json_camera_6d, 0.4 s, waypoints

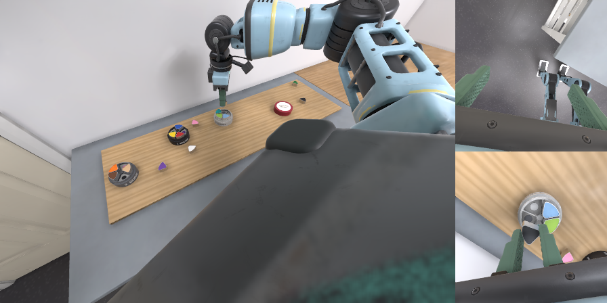R -18 -196 579, 1 58 81, -8 81 -58, 23. L -386 262 124, 1 59 81, 70 -58 42, 110. Base. Head -46 54. Camera 1252, 0 -58 -81
{"right": {"position": [-0.018, -0.196, 0.579], "rotation": [0.997, 0.057, -0.051, -0.076, 0.809, -0.582], "gripper": 0.023}, "left": {"position": [-0.386, 0.262, 0.124], "rotation": [-0.718, -0.562, 0.411, 0.697, -0.584, 0.417], "gripper": 0.110}, "base": [0.000, 0.000, 0.000], "head": [-0.800, 0.949]}

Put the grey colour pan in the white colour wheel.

{"right": {"position": [-0.017, -0.198, 0.582], "rotation": [0.994, 0.083, -0.066, -0.106, 0.806, -0.582], "gripper": 0.020}, "left": {"position": [-0.386, 0.262, 0.124], "rotation": [-0.717, -0.562, 0.411, 0.697, -0.584, 0.417], "gripper": 0.110}, "base": [0.000, 0.000, 0.000], "head": [-0.799, 0.948]}
